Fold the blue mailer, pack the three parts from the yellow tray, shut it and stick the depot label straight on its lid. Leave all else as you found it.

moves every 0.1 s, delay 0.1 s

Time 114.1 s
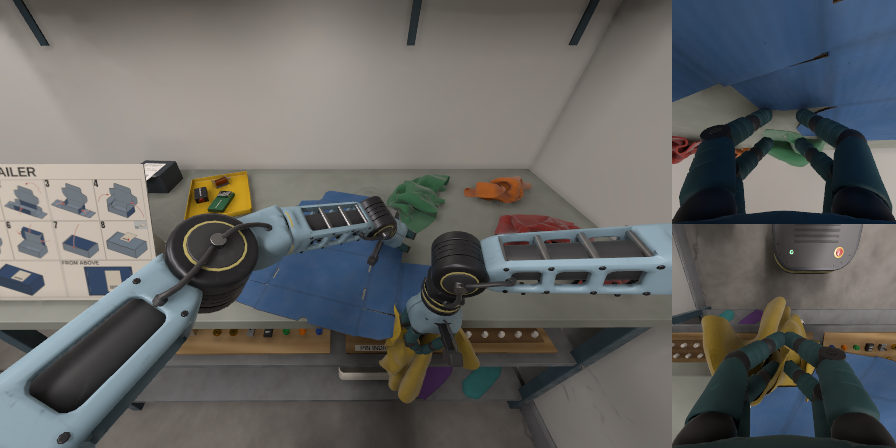C540 R543620309500600501400500499000t519496632i519506633m481506633r481488632e610539282 L543619378540575553419502558024t518520631i519480631m481480632r481520631e466556301

hold
hold
hold
hold
Lt500500501
hold
hold
hold
hold
Lt500500499
hold
hold
hold
hold
hold
hold
Lt500501501i500499503
hold
hold
Li500498502
Lt500499500
hold
hold
hold
hold
Li500498501
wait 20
Li500499502
hold
hold
hold
hold
hold
hold
hold
hold
hold
hold
hold
Li500499503
hold
hold
Li500498502
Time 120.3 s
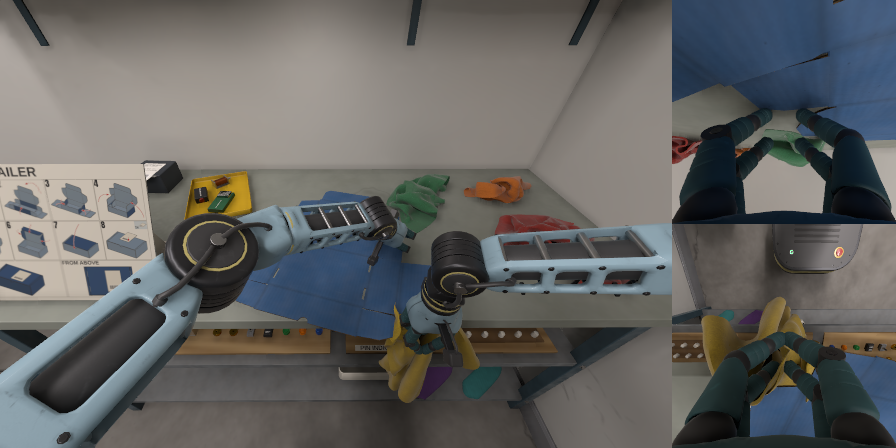C540 R543620309500600501400500499000t519496632i519506633m481506633r481488632e610539282 L543619378540575553419502558024t518520632i519480632m481480632r481520631e466556301

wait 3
B498500500
B496500500
R500500496 B495500500
B494500500
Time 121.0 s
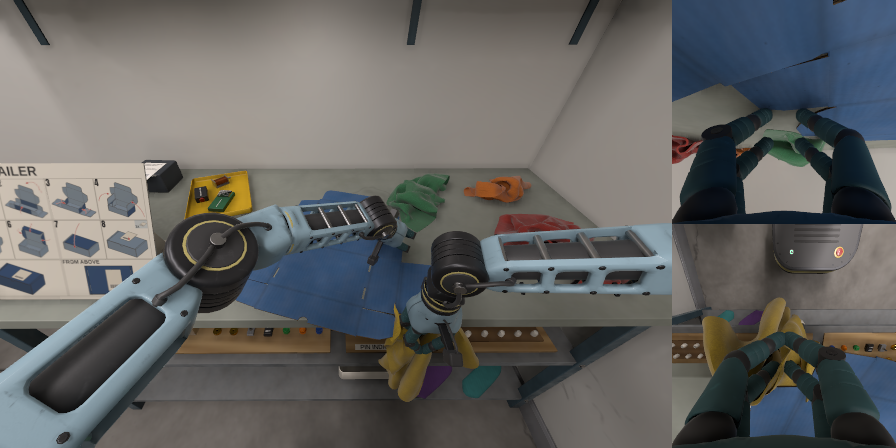C540 R543620309500600501400500499000t519496632i519506633m481506633r481488632e610539282 L543619378540575553419502558024t518520632i519480632m481480632r481520631e466556300

Li500498501 B492500500
B491500500
B490500500
B490500500
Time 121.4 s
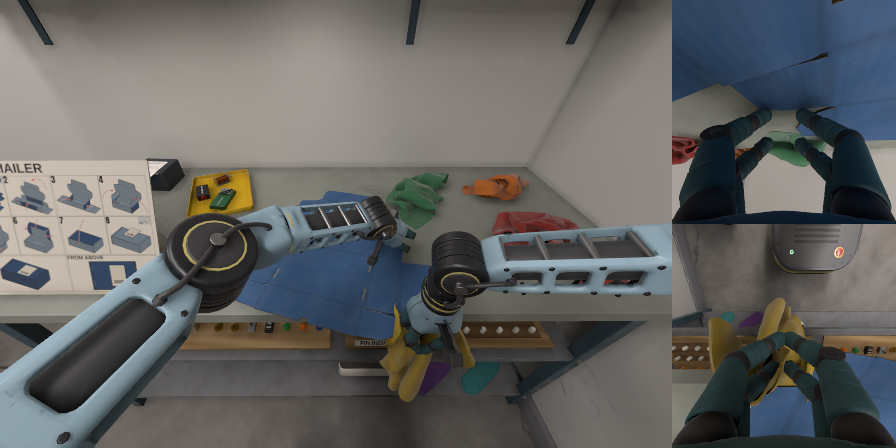C540 R543620309500600501400500499000t519496632i519506633m481506633r481488632e610539281 L543619378540575553419502558024t518520632i519479631m481480632r481520631e466556300

B490500500
B490500500
B489500500
Li500499502 B490500500
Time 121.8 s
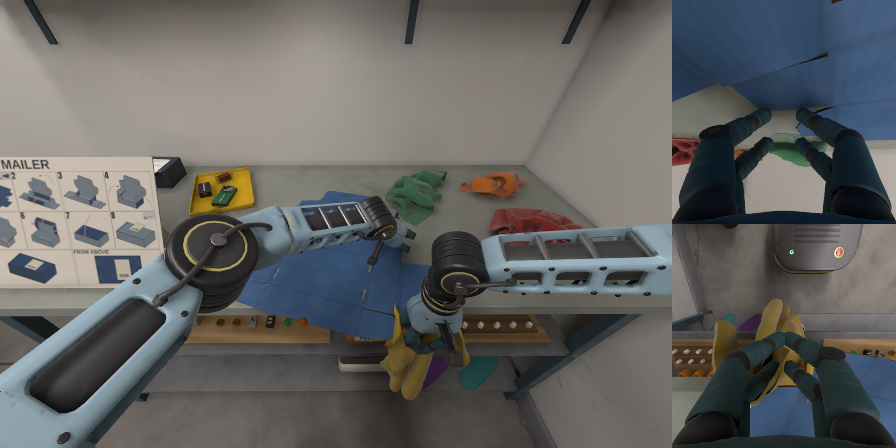C541 R543620309500600501400500499000t519496632i519506633m481506633r481488632e610539281 L543619378540575553419502558024t518520632i519479631m481480632r481520631e466556300

B490500500
B491500500
B492500500
B493500500
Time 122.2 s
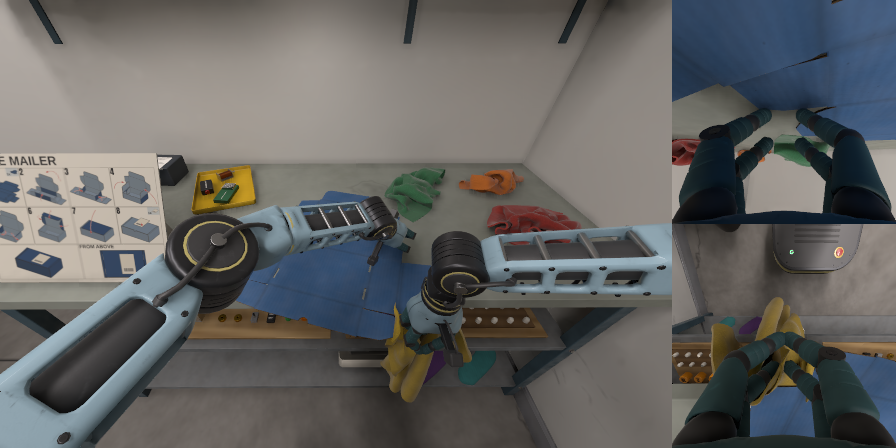C540 R543620309500600501400500499000t519496632i519506633m481506633r481488632e610539282 L543619378540575554419502558024t518520632i519479631m481480632r481520631e466556301

Li500500502 B494500500
B496500500
B497500500
hold
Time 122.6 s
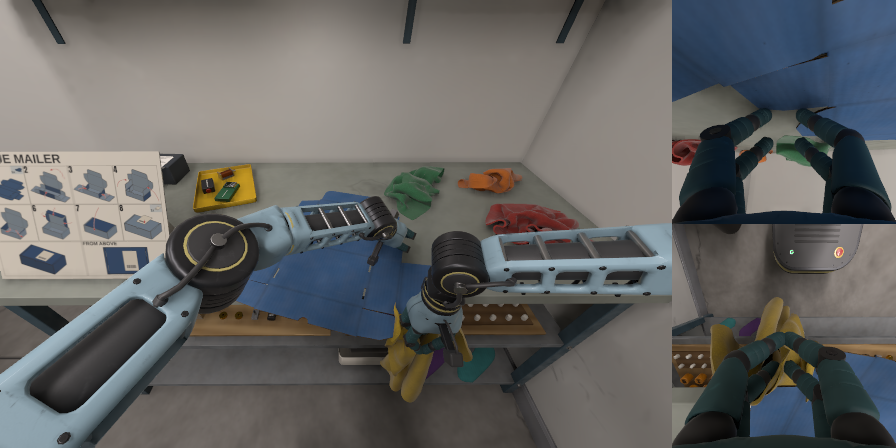C540 R543620309500600501400500499000t519496632i519506633m481506633r481488632e610539282 L543619378540574554419502558024t518520632i519480631m481480632r481520631e466556301

hold
hold
R500500500500500500500 L499500500500500500500
hold
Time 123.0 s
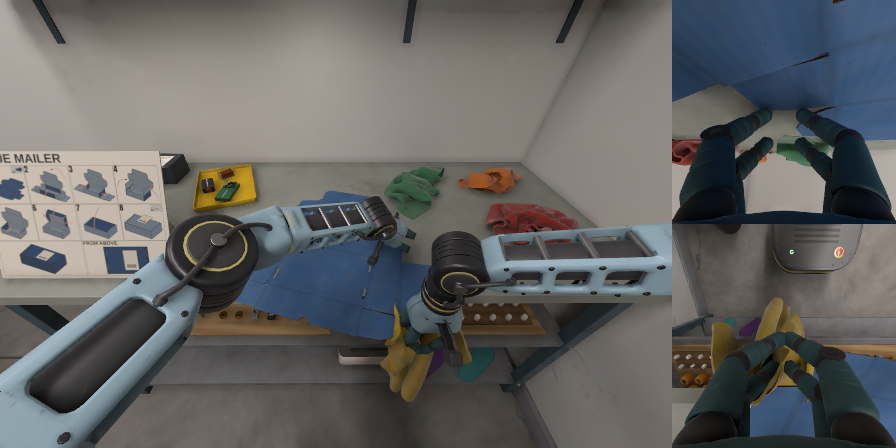C540 R543620309499600501400499499000t519496632i519506633m481506633r481488632e610539281 L543619378540575553419502558024t518520632i519480631m481480632r481520631e466556300

hold
hold
hold
Li500500499
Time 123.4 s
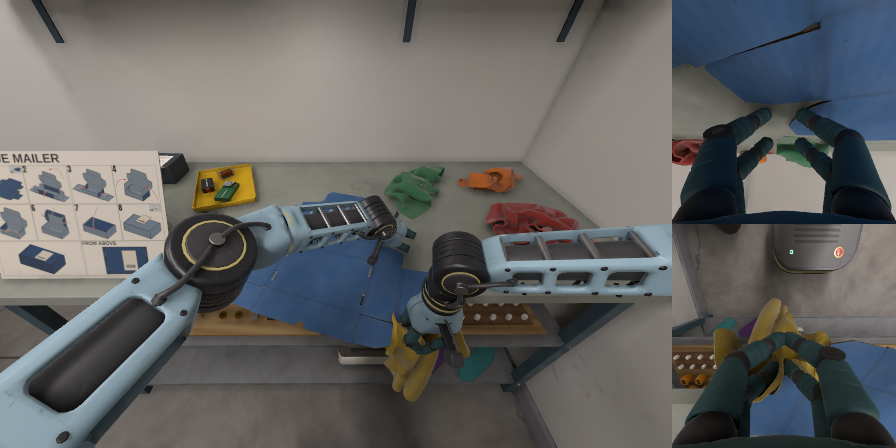C541 R543620308499600501400499499000t519496632i519506633m481505633r481489632e610539281 L543619378540575553419502558024t518520632i519479633m481480632r481520631e465556300

hold
L499499498
L499499498
Li500500499
